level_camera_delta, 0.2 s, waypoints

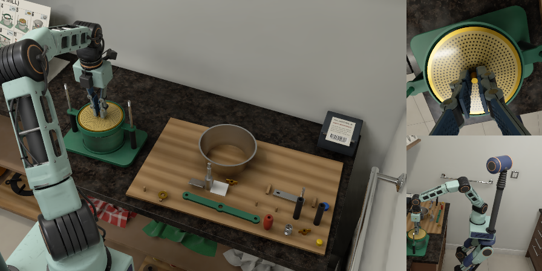R -298 1052 1151, 1 100 0, 94 -1 -35, 11. Base. Camera 2013, 2 71 71, 100 -2 0

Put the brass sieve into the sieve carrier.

R500504500500500500489 B500500500
